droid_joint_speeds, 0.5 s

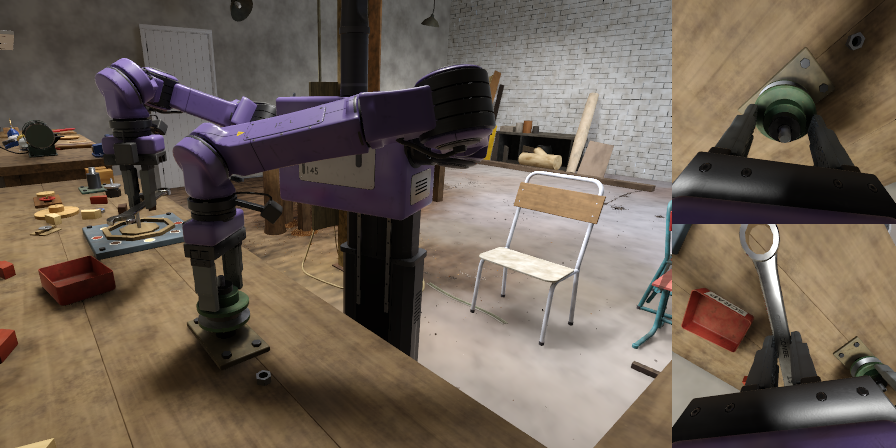R joints 129 59 63 116 -36 -107 51, 442 -234 181, 0 0 -100, -58 82 0, 19. L joints 106 21 72 93 -48 -93 24, 491 29 84, 0 0 -100, 95 32 0, 64. Torso joints 755. Base. Camera 876 499 379, -79 -53 -30, -55 83 -1

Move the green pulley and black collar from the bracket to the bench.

[0.00, 0.00, 0.00, 0.00, 0.00, 0.00, 0.00, 0.99, 0.00, 0.00, 0.00, -0.01, 0.01, 0.00, 0.00, 0.87, 0.000, 0.000, 0.000, 0.000]
